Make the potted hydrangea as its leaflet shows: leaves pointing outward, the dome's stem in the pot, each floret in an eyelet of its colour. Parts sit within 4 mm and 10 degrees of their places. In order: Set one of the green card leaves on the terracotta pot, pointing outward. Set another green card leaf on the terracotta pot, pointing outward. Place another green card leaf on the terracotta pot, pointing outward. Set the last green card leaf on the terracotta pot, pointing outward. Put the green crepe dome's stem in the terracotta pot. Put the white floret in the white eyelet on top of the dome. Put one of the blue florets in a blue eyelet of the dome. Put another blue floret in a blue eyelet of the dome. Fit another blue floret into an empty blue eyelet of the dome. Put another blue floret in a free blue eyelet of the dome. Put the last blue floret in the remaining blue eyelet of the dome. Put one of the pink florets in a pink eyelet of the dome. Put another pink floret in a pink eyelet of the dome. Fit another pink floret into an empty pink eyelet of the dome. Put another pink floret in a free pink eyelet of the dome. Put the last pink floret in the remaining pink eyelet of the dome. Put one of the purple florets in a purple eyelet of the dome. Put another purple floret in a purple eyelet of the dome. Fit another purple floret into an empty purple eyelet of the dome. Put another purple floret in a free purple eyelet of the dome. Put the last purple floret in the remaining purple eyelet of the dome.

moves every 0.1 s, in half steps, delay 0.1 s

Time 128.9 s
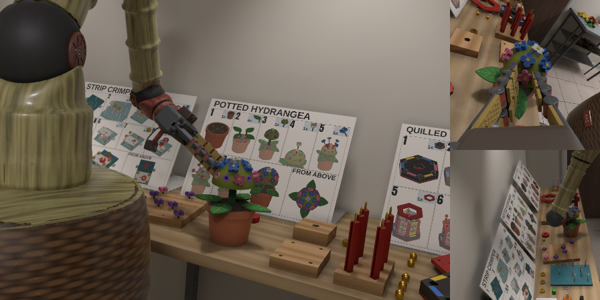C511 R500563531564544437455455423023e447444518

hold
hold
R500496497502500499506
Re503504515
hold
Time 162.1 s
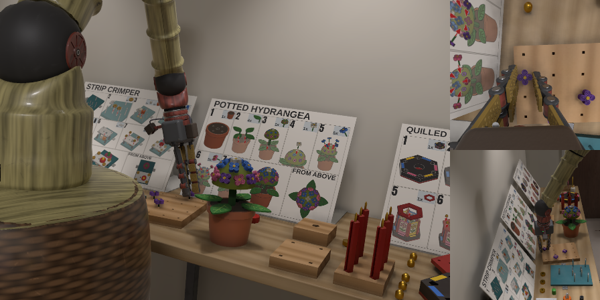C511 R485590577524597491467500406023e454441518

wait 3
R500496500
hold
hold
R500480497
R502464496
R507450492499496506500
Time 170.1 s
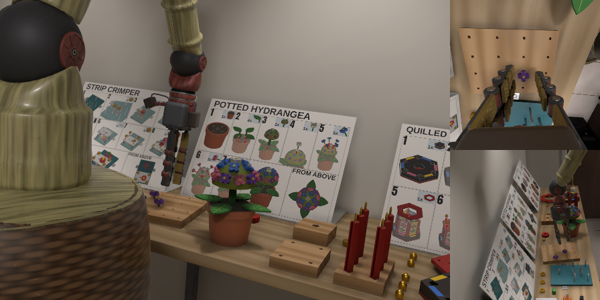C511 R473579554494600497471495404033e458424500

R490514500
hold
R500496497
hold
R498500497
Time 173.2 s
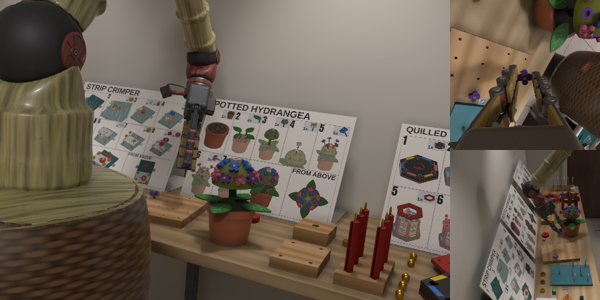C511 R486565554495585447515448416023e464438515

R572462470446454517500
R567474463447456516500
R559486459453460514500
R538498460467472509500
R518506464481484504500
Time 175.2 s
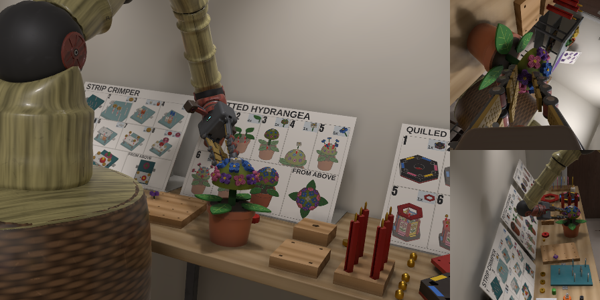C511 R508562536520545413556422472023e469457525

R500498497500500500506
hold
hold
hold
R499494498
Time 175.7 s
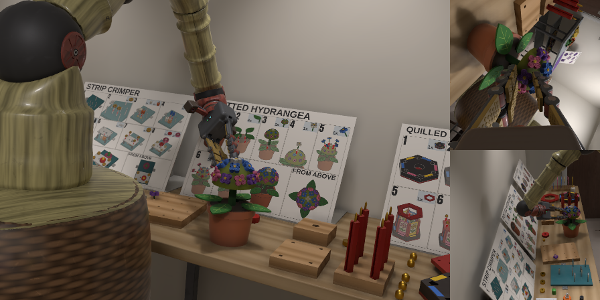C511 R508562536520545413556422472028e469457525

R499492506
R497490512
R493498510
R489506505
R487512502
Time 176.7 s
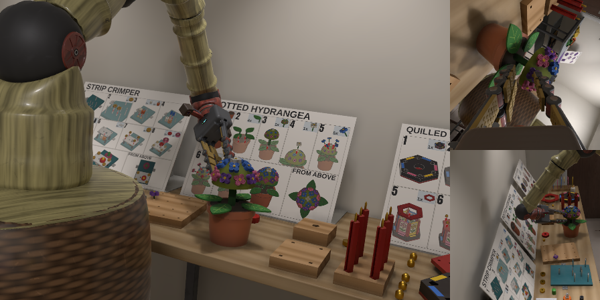C511 R506565539520545413556422472029e467460527

R500498493
hold
hold
hold
hold
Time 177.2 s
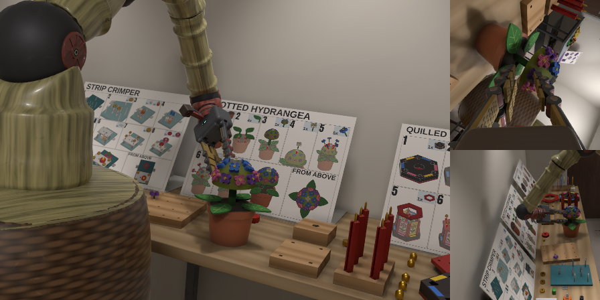C511 R506565538520545413556422472029e467459527

R495490514506504498504
R488484531515512497500
R471484548528524492500
R451492558541536488500
R436502562550544483500
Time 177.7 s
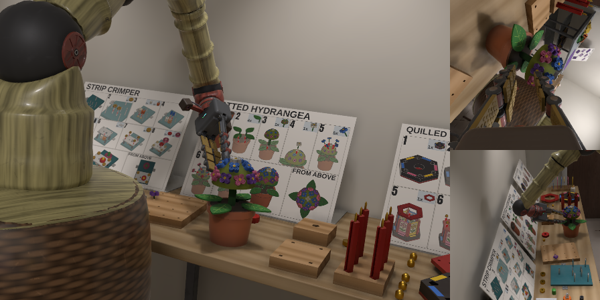C511 R501563546512557419548425454033e466454525

R428512560554548483500
R421522555554550483500
R419528552556550481500
R419532549557548483500
R421536545557548483500
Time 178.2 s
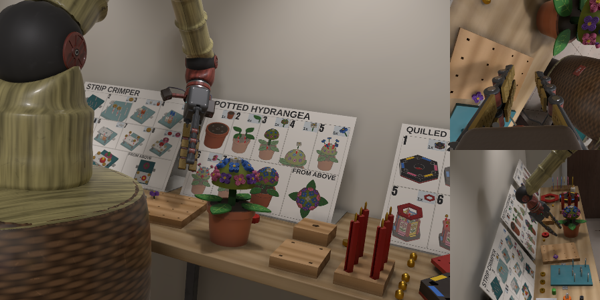C511 R483568561497586449511450414033e461441518

R427544539555546484500
R435548530551544485500
R454544519539534489500
R474534509527522493500
R490520503515512497500
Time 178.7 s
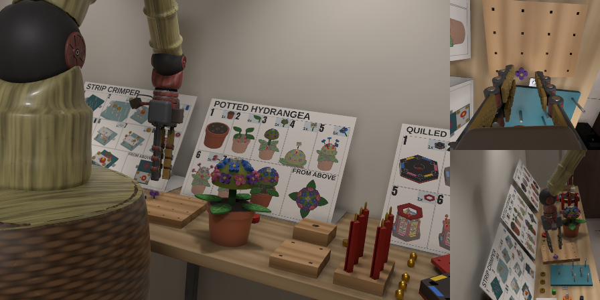C511 R465580571499600494471493405033e452431509

hold
hold
hold
hold
R499512496
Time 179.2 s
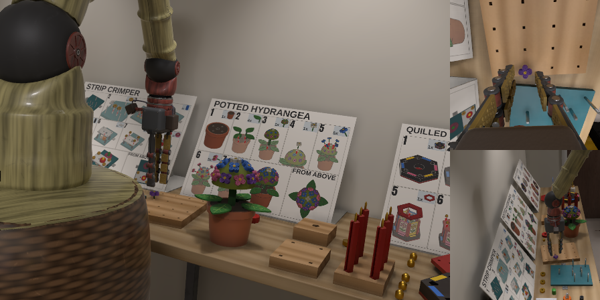C511 R464583571500600500466500406033e451431508

R499526496500498500500
R499530496
R500522497
R499512496
R500500497
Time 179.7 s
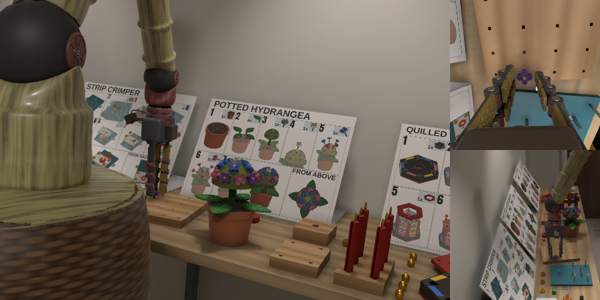C511 R464590571500600499467499406033e452434511

hold
R500496497500500500488
hold
hold
hold
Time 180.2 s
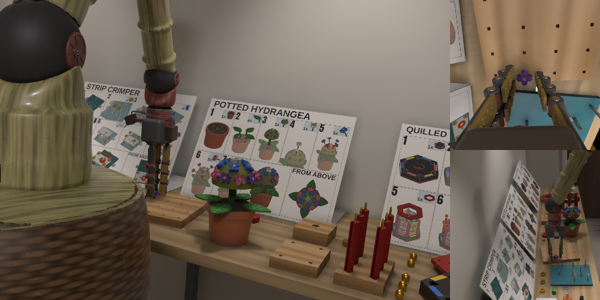C511 R464590571500600499467499406033e452435512

hold
hold
hold
hold
R499480498
R499464498502498499500
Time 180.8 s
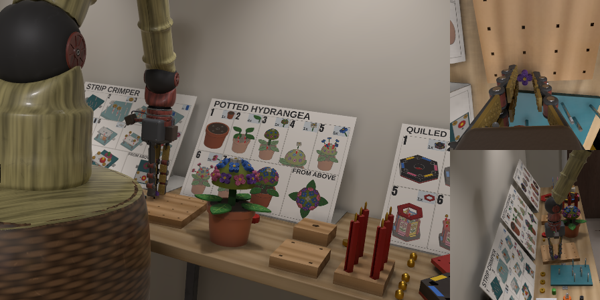C511 R464590571500600500466500406023e452435512

R501450494499496491500
R501444482493492483500
R509434461488486469500
R519432434484482457500
R525434415483478450500
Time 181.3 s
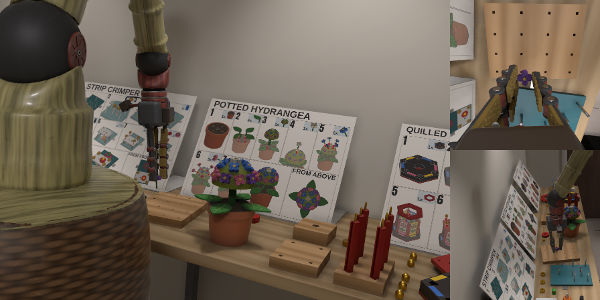C511 R466576566517598495474499403023e443424502

R530438406481476447500
R536444404481476447500
R541452403480478445500
R544458401480478445500
R546464404481478447500
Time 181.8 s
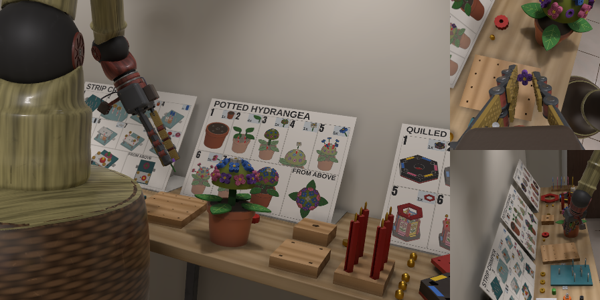C511 R473562544557581489491493401023e434419493

R549474412483478450500
R550484426485482456500
R545496450489488471500
R534506475493494483500
R520506490
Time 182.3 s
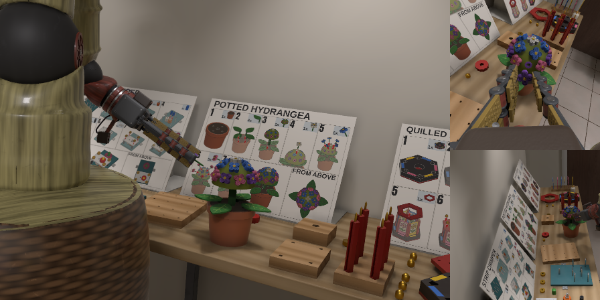C511 R487558523586551493503480402023e430425495

hold
R499496496
hold
hold
hold
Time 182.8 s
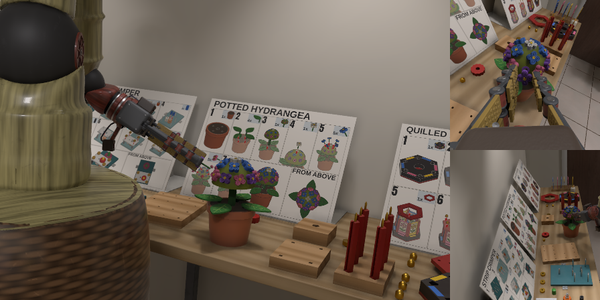C511 R488558523587549492503479402023e430425496

R506502495
R512506493
R518508494
R521506495
R521506495
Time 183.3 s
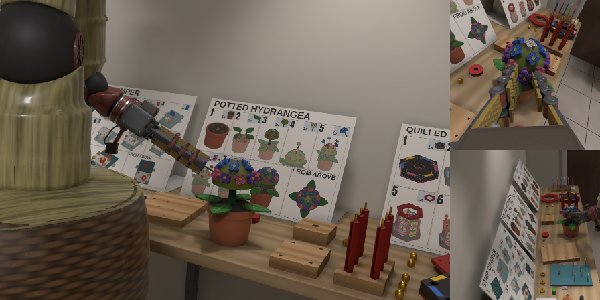C511 R491560522587549492503479402023e432427497

R518506494
R509504496
hold
R500496497
R500496497
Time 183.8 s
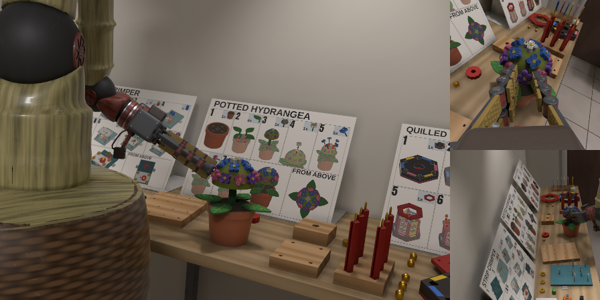C511 R495562522587549492503479402023e434428498

hold
R500498497500500500506
hold
hold
hold
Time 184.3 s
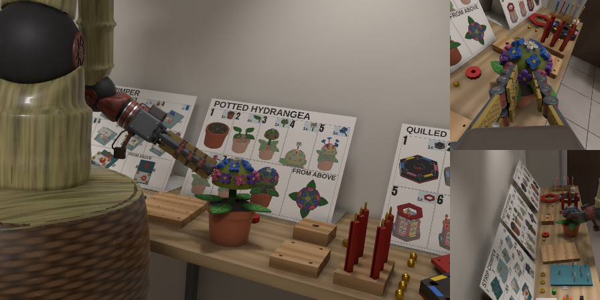C511 R495562522587549492503479402023e435428498

hold
hold
R498496497
R490492497
R483488500
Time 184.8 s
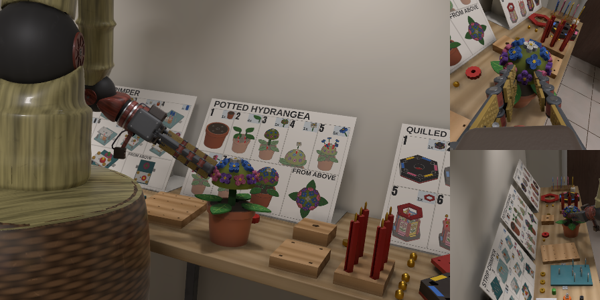C511 R495562522587549492503479402029e435428498

R486490508
R495496514
R502502516
R503504515
R506502508
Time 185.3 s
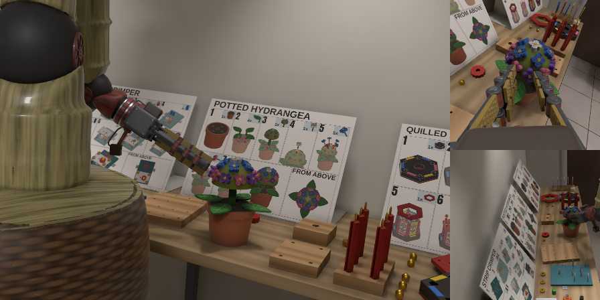C511 R492561525587549492503479402029e433428498

R506500501
R506500495
R508500494
Re504502526
R503498498
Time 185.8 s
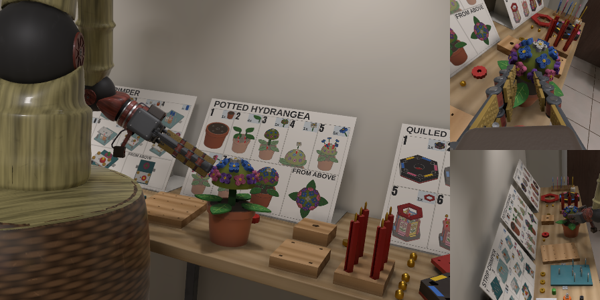C511 R494562526587549492503479402029e434429500

Re500504517
hold
R499498496
hold
hold
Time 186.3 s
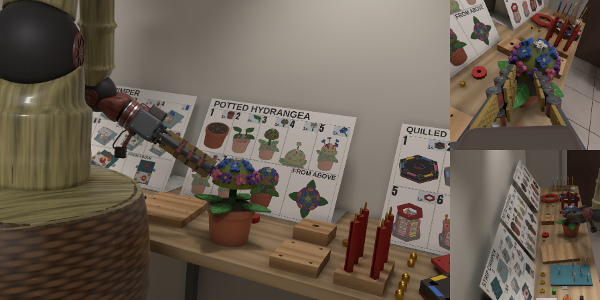C511 R494563526587549492503479402029e434429501

hold
R486490501
R471480501500500500513
R462468503
R463462500500500500527
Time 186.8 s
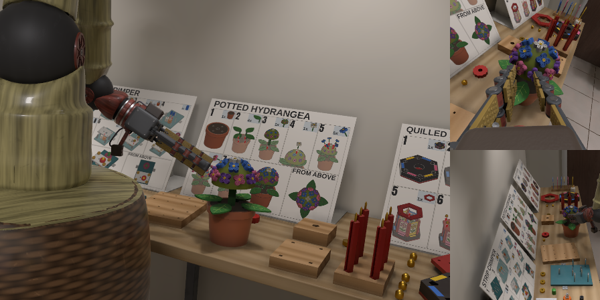C511 R492561527587549492503479402029e432428500

R471462501
R480466500500500500540
R486468501
R486468501500502500540
R484468499
